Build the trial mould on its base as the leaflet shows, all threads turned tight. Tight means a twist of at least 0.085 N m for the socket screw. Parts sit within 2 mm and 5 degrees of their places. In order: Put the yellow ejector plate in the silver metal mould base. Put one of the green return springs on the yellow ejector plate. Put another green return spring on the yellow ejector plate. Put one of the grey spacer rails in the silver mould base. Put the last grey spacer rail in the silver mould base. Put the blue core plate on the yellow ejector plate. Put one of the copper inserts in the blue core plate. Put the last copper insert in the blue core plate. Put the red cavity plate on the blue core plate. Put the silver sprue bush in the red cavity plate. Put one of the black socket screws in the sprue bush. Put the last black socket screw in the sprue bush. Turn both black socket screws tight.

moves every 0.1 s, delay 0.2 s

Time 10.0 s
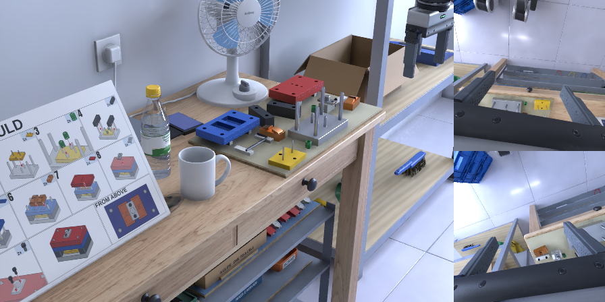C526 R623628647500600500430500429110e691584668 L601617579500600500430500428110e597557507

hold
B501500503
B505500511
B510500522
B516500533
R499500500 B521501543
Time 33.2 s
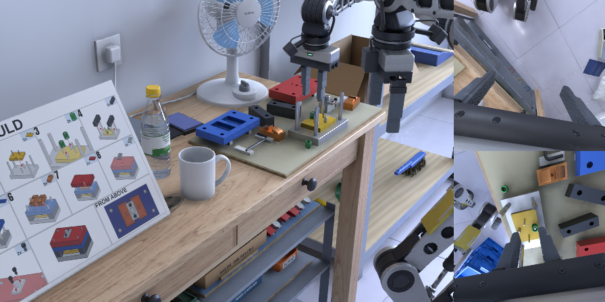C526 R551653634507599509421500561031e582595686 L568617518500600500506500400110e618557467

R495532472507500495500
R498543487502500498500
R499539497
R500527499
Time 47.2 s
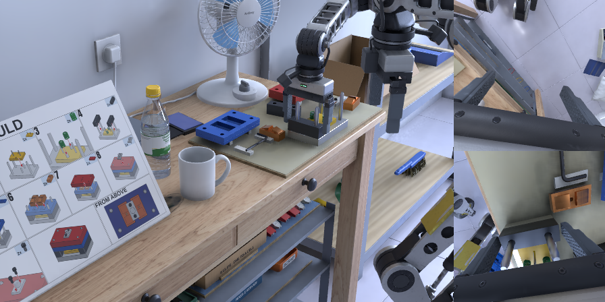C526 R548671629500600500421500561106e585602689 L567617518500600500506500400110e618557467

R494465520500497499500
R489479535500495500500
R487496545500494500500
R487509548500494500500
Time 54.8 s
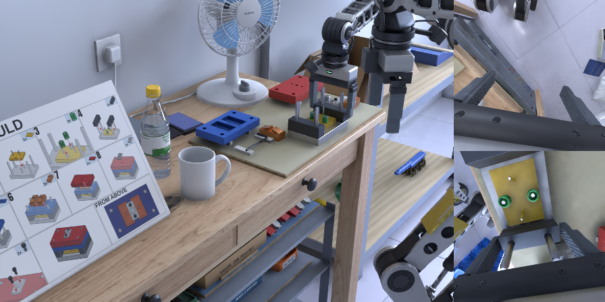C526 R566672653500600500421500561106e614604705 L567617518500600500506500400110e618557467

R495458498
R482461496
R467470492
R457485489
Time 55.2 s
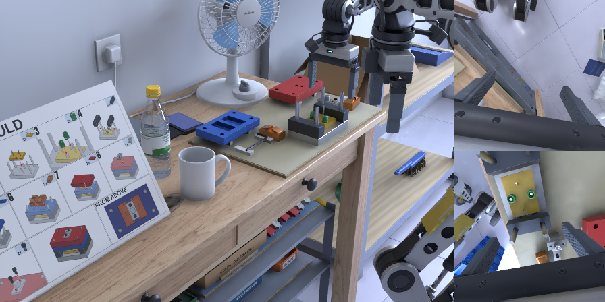C526 R563656652500600500421500561106e612601704 L568617518500600500506500400110e618557467

R452497488e459489482
R450503488
R449504488
R450505487
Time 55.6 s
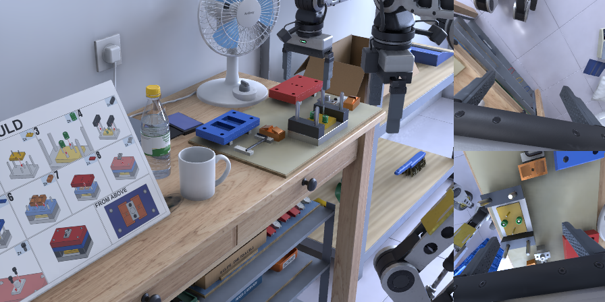C526 R543652647501600500421500561106e595597696 L567617518500600500506500400110e618557467

R450505487
R449505488
R449505488
R450508488
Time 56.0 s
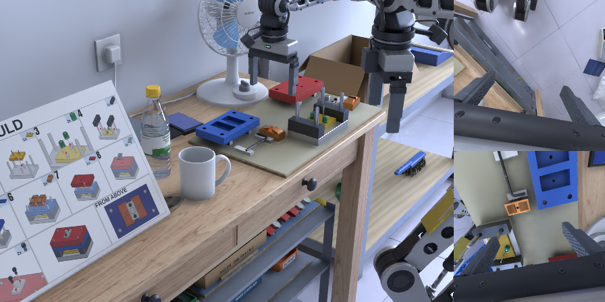C526 R521654641501600500421501561106e579597683 L567617518500600500506500400110e618557467

R453513489
R463524492
R476534495
R488532499
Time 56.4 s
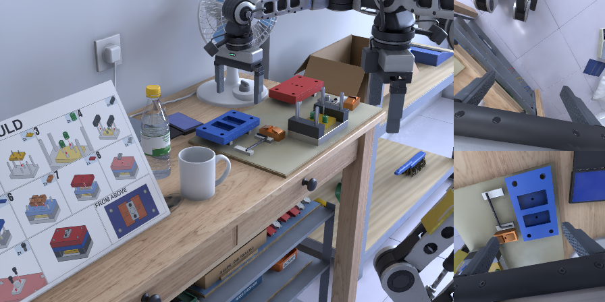C526 R502659635501600500421501561106e567600666 L567617518500600500506500400110e618557467

R496523500
R499512501
R500505500500499501500
hold
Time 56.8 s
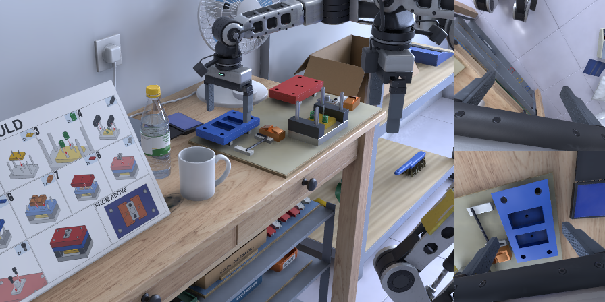C526 R499670635500600500421500561106e565605662 L567617518500600500506500400110e618557467

hold
R500508501
R500516501500501500500
R500519500
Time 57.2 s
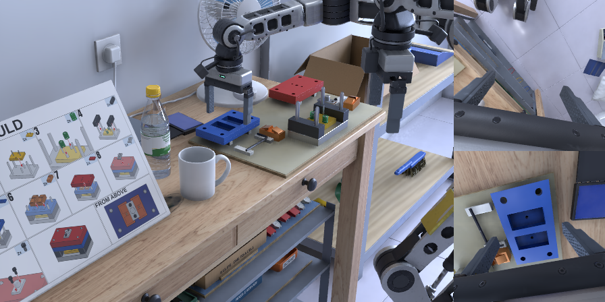C526 R499671635500600500420500561106e565606663 L567617518500600500506500400110e618557467

R500515499
R500510500
hold
R500501500
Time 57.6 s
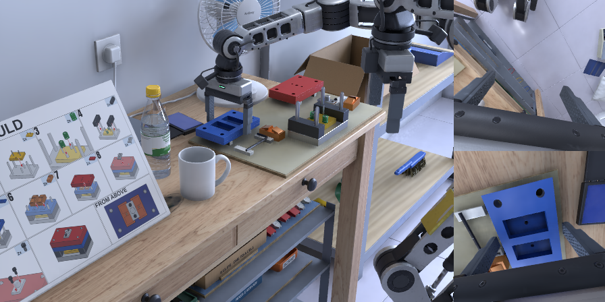C526 R499678635500600500421500561106e565609662 L567617518500600500506500400110e618557467

R500500499500500500460
R500500500500500500460
R500500500500500500460
R500500500500500500490
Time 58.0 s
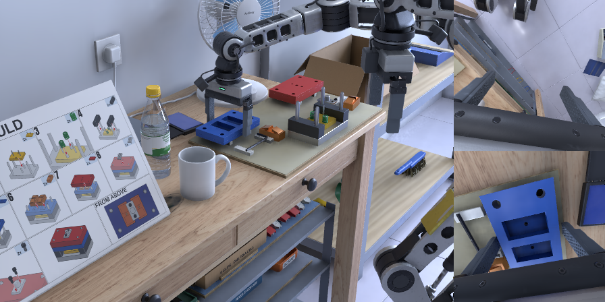C526 R499678635500600500421500561089e565609662 L567617518500600500506500400110e618557467

R500500500500500500490
R500500500500500500490
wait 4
R501489501
R503477501
R509462500e506477516
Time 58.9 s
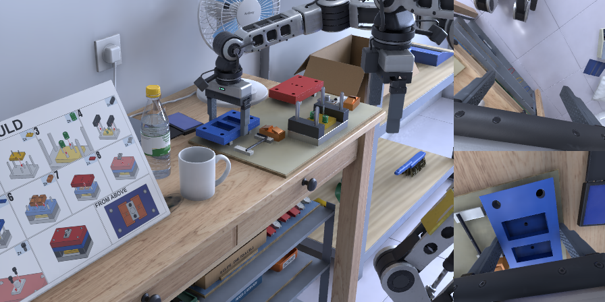C526 R499677635500600500421500561090e565609662 L567617518500600500506500400110e618557467

R521455500
R534460503
R544471504
R550478505
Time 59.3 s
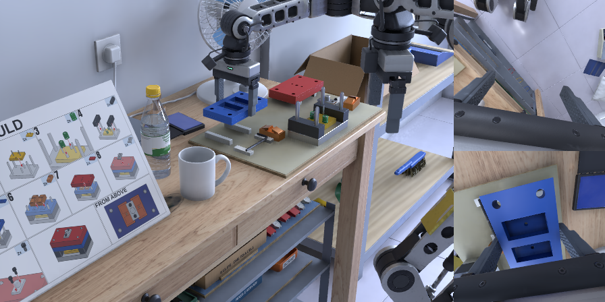C526 R508661636499600500421499561090e570599672 L567617518500600500506500400110e618557467

R552480504
R552481504
R552482504
R552482505
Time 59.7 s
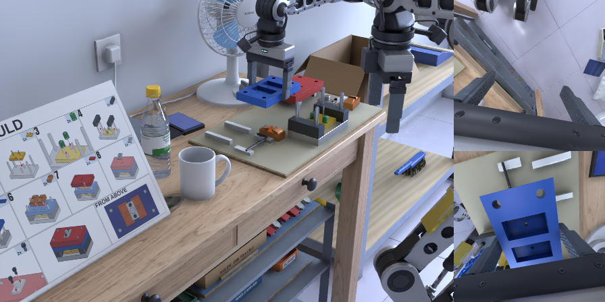C526 R530653638499600500421499561090e583596687 L567617518500600500506500400110e618557467

R551484504
R546496503e529499518
R538509503
R523517502
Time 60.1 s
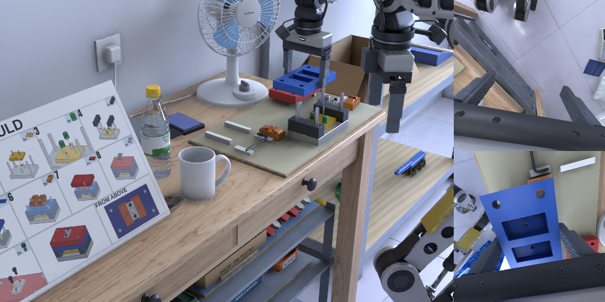C526 R551648640499600500421499561090e596596697 L567617518500600500506500400110e618558467

R509518501
R501510500
hold
R500498499
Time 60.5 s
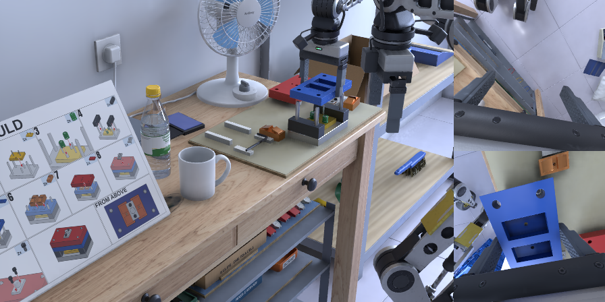C526 R557655641500600500421500561090e599598699 L567617518500600500506500400110e618558467

hold
R500499500
R500501500
R500503500
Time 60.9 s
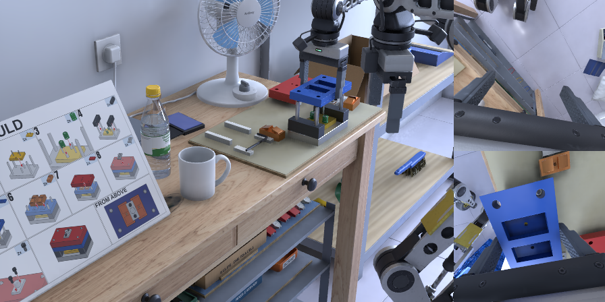C526 R557655641500600500421500561090e599598699 L567617518500600500506500400110e618558467

R500505500
R500507500
R500509500
R500512500
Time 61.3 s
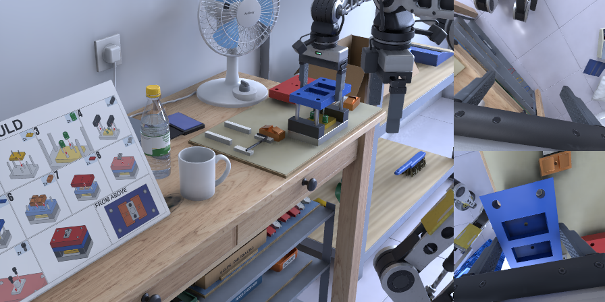C526 R557658641500600500421500561090e599599699 L567617518500600500506500400110e618558467

R500515500
R500517500
R500514500
R500510500
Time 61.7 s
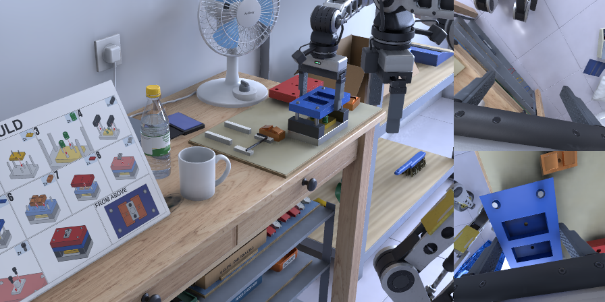C526 R557665641500600500421500561090e599601699 L567617518500600500506500400110e618558467

R500505500
R500503500
hold
hold
